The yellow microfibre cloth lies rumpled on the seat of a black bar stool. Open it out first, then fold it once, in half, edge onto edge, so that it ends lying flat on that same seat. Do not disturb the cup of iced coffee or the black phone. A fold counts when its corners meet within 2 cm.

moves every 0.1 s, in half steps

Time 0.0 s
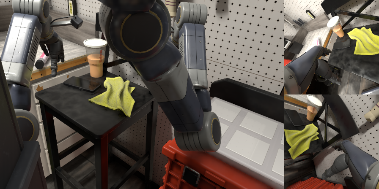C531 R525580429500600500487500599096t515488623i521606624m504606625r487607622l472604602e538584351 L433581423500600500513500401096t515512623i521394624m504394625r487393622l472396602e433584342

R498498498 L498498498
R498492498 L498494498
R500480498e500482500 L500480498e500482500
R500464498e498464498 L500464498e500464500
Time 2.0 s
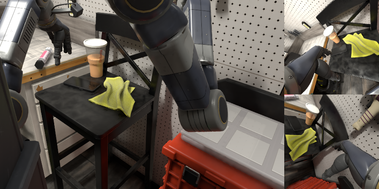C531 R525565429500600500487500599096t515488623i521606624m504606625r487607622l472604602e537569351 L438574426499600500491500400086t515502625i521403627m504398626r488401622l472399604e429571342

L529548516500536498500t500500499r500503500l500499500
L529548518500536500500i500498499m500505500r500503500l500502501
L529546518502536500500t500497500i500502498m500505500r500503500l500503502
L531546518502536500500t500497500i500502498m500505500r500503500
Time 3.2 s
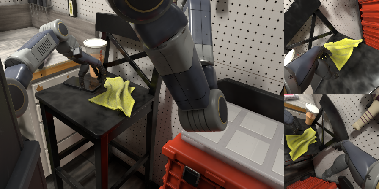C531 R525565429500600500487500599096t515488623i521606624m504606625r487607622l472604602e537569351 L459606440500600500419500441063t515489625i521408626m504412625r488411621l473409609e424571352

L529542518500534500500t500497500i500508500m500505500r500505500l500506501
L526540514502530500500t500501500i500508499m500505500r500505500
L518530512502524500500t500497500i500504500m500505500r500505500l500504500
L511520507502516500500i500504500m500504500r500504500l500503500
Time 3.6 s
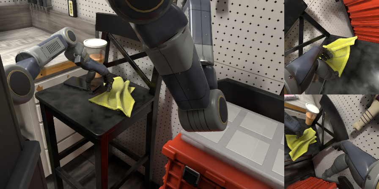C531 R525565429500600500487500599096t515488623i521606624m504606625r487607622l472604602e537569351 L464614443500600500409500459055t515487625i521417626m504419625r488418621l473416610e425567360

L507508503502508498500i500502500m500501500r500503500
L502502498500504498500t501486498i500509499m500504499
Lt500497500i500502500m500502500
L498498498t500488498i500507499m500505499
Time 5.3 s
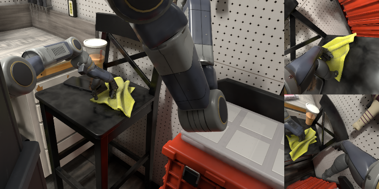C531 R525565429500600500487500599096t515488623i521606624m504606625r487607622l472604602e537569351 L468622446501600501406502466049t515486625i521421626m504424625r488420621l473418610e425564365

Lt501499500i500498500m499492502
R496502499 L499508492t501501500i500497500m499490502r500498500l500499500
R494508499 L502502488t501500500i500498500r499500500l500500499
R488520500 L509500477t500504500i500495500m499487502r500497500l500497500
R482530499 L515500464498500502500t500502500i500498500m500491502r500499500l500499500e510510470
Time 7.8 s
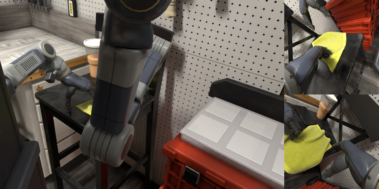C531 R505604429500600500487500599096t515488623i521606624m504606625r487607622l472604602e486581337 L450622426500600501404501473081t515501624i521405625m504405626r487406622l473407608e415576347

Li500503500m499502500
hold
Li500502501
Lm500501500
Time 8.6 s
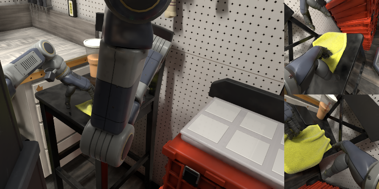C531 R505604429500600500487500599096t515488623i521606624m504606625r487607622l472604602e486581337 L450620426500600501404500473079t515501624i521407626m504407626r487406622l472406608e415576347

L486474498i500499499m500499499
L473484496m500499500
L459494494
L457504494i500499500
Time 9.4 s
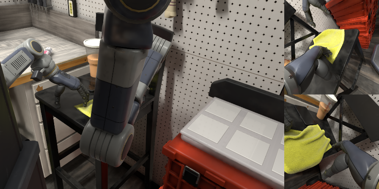C531 R505604429500600500487500599096t515488623i521606624m504606625r487607622l472604602e486581337 L441622425500600500404500473080t515501624i521406625m504406625r487405622l472406608e412577346

L500512498
hold
L497504496m500499500
hold
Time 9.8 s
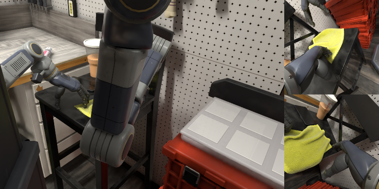C531 R505604429500600500487500599096t515488623i521606624m504606625r487607622l472604602e486581337 L441622425501600501404501473080t515501624i521405625m504406625r487405622l472406607e412577345

L497504496
L493504493
L486504488
L479504481i500501500
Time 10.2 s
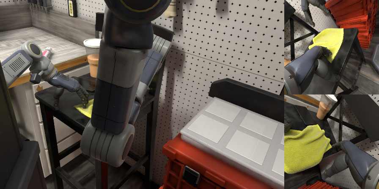C531 R505604429500600500487500599096t515488623i521606624m504606625r487607622l472604602e487581337 L440623424501600501404501473081t515501624i521405625m504404625r487405622l472406607e411578345

L474504475i500502500
L472504476m501502501
L475504477
L479504481m501503501
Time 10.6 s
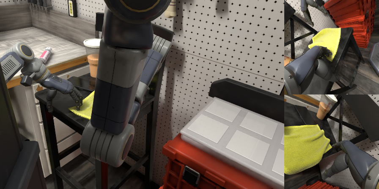C531 R505604429500600500487500599096t515488623i521606624m504606625r487607622l472604602e486581337 L434623420501600501404501473081t515501624i521405625m504403625r487405622l472406607e407579340

L486504486
Li500502501m500504501
hold
Lm500504500
Lm500504500
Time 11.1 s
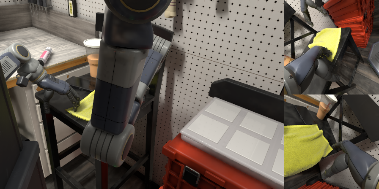C531 R505604429500600500487500599096t515488623i521606624m504606625r487607622l472604602e487581337 L433622419501600501404501473080t515501624i521406626m504405625r487405622l472406607e406580339

R496502499 Lm500504500
R484506504
R471514512502500500500
R458524520
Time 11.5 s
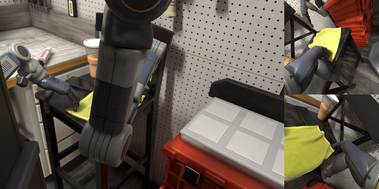C531 R501606431500600500487500599096t515488623i521606624m504606625r487607622l472604602e486581337 L433622419501600501404501473080t515501624i521406626m504406625r487405622l472406607e406580339

R447532526
R445536528
R451536525502500500500 L497504496i500502499
R464532517
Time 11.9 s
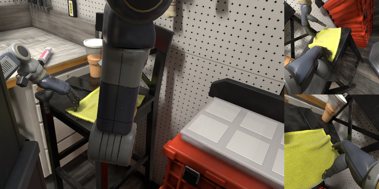C531 R490614437500600501487499599096t515488623i521606624m504606625r487607622l472604602e489581336 L433623419501600501404501473079t515501624i521406625m504406625r487405622l472406607e406580339

R475530512
R483530508
R486528504
R490524501e488500500 Li500500501
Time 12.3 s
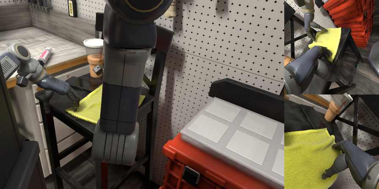C531 R486621439500600501487499599096t515488623i521606624m504606625r487607622l472604602e491581337 L433623419501600501404501473079t515501624i521407625m504406625r487405622l472406607e406580339

R494518501e488500500
R498508498500502500500e490498497 L496504499
R499502494500506500500e481496495 L496504499
R501502490500510500500e464494489 L494504501498502502500m500502501
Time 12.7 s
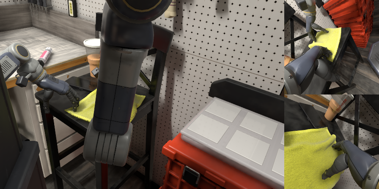C531 R486623439500600501491499600096t515488623i521606624m504607625r487607622l472604602e487581336 L433622419501600501404501474079t515501624i521406626m504406625r487405622l472406607e406580339

R502500484500512500500 L490504503i501500500m500501501
R503500479500514500500 L487504506498504502500
R503502477500518500500 L487504508m499501500
R505502475500520500500 L487504508500504502500i499500500
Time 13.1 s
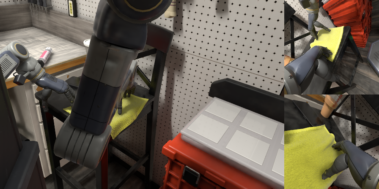C531 R487623435500600502503498600096t515488623i521606624m504607625r487607622l472604602e475578333 L431622421501600501403501476080t515501624i522406625m504406625r487405622l472406607e408579342

R505500475500518500500m500498500 L487504506500506502500
R505500477500518498500t501500500 L487504506498506502500
R503502481500516498500m500498501 L489504508498504502500
R504502483498512500500 L491504505498504502500i500502500
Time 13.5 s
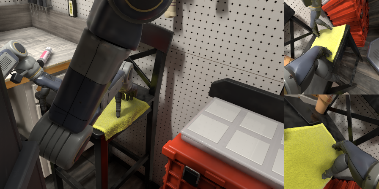C531 R488623430500600502515498599096t515488623i521606624m504606625r487607622l472604602e466574329 L428623423502600501402502480080t515501624i521405625m504406625r487405622l472406607e409578345

R504500487498508500500t500501500i500499500r500499500l500499500 L492502503501506504500
R503496493m500498500 L496498501501508504500
R502488500500496500500t499503501i500497501m500496500r500497500l500498501 L500488498498508502500t500499500i500503500m500503500
R501476508500486500500i500498501m499496500e522512511 L503472495498510502500e514494512
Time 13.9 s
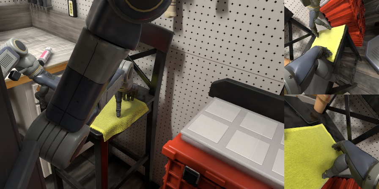C531 R488621430500600501515499599096t515489623i521604625m504604625r488604622l472603603e464573329 L428621423500600500401500486078t515500624i521407625m504407625r487405622l472406607e409578348

R499470510498480500500t500504501i500496501m500496500r500496500l500498502 L507464495500512502500t500498500m500501500r500501500l500499500
R501476510498476500500t500508502i500495501m500501500r500494500l500495503 L511474494500512500500t500499500
R500484512500474500500t500502500i500498500m500499500r500499500l500501499 L515486492500514500500t500498500i500501500m500501500r500502500l500501500
R498492514500472500500t500505501i500498501m500498500r500498500l500498501 L523494491500518500500m500501500r500502500
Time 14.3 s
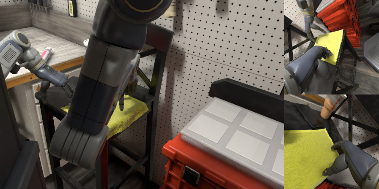C531 R488616433501600500496500600091t515495625i521600626m504602625r488600622l472600605e474578332 L431616422500600500400500497075t515499624i521408625m504408625r487407622l472406607e411576350

R498496514500468502500t500514502i500494501m500495500r500497500l500498501 L529498488500520500500t500497500i500502500r500503500l500502501
R500498516500466502500t500502500i500496500m500495500 L534498485500522500500t500498500m500501500
R500498516500464500500t500500499i500499499m500495500r500495500l500497501 L540500482500524500500t500497500i500502500r500503500l500502501
R498498514500464500500t500496498i500500499m500495500 L542500482500524500500t500493501i500504501m500502500
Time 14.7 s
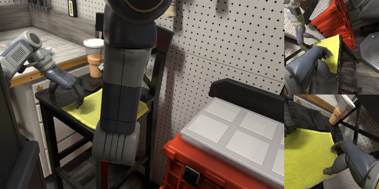C531 R488616437501600500470501595082t515500625i521596626m504596625r488596622l472595607e491581337 L439616419500600500401500514071t515496624i521410625m504409625r487410621l472408608e413576351

R498496514500464502500t500500499i500498499m500495500r500496500l500497501 L542498480500526500500t500498500i500502500m500501500r500502500l500502501
R498498516500464502500t500503500i500496500 L544498480500526500500t500493500i500504500m500502500
R498498516502464500500t500504500i500496500m500495500r500496500l499500500e592486539 L546500479500526500500t500501500i500499500m500501500r500502500l500503501
R498498516502464500500t500506501m500499500e581482541 L546500479500524500500t500494500i500503500m500503500r500502500
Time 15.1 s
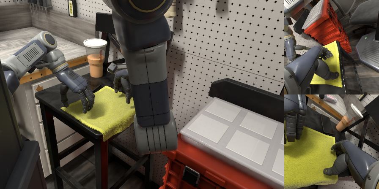C531 R488616441501600500444500583074t515502625i521592626m504591625r488592622l473590609e512580344 L449616415500600500406499534064t515491625i521413626m504411625r487412621l472410609e415574353

R498498514500466500500t500514500i500493500m500496499r500495500l499500500 L546498479500524498500t500501500i500502500m500502500l500501500
R496498513500468502500t500503500i500496500m500497500 L542498482500524498500t500498500i500501500m500501500r500502500l500502500
R495498511500472502500t500505500i500497500r500495500l500498500 L536498483500520500500t500491499i500504500m500503500r500503500l500502500
R497496510500476500500t500497500i500499500r500499500l500501500 L530500484500516500500t500501500i500501500m501500500
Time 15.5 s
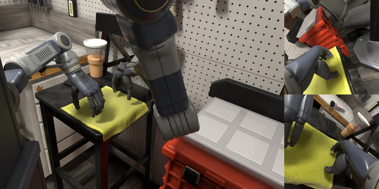C531 R487616444500600500427500568063t515510625i521587626m504588625r488587622l473586610e523576353 L458616411500600500413500549056t515486624i521416625m504414625r487415621l472413609e418573354

R499496508500482500500t500502499i500496500m500495500r500496500l500499499 L524500486500514500500t500494500i500505500m500503500r500503500l500502500
R499498504502488500500l499501499 L517498492500510500500t500504500i500501500m500504500
R498500500502492500500t500499500i500499500m500499500l500499499 L509498495
Rt500510500i500494500m500497500l499501499 L503498495502502498500
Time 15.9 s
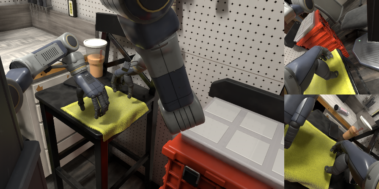C531 R487616445500600500421500561059t515510624i521584626m504584625r488584622l473582611e527574357 L461616409500600500416500554055t515488624i521418625m504417625r487417621l472415609e420572355

R498498498500500500500t500503500i500499500m500499500r500499500l499502498 L500500498t500501500
Rt500511499i500495500m500497500 L498500498500500500500
Rt500496500i500502500m500499500
R497506496i500501500 L498504498
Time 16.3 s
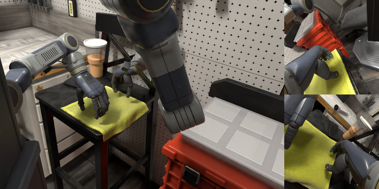C531 R487616445500600500421500561050t515516624i521581626m504582625r488583622l472585609e527574357 L461616409500600500416500554056t515489624i521418625m504418625r487417622l472415609e420572355

R495522493500496500500 L497520496500496500500
R493532491t500497500 L495530497e501502492
R493528493500498500500 L497528496500498500500
R497520496 L500518498
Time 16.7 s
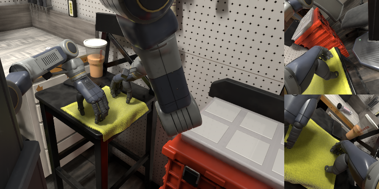C531 R486622444500600500420500560055t515512624i521582626m504582625r488583622l472585609e525575356 L461622409500600500415500552056t515489624i521418625m504418625r487417622l472415609e420572354

R500510498 L497512496
R500506498m500501500 L498506498
Ri500501500 L498506498
R500506498 Lm500499500
Rt500502500i500498500m500498500r500498500l500497500 Lt500497500i500502500m500502500r500503500l500502500
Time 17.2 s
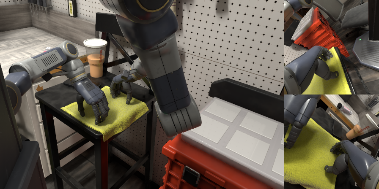C531 R486622444500600501420500560055t515512624i521582625m504582625r488583622l472585609e525575356 L461622409500600500415500552055t515489624i521418625m504418625r487417622l472415609e419572354

Rt500507500i500497500m500499500r500494500l500494500 Lt500493500i500504500r500507500l500507500
Rt500515499i500493500m500496500 Lt501484499i500508500m500504500
Rt501522497i500489499m500495500r500495500l500496500 Lt501477496i500512498m500506499
Rt501521496i500488498m500493499r500496500l500497500 Lt501479496i500513498m500507499r500504500l500504500
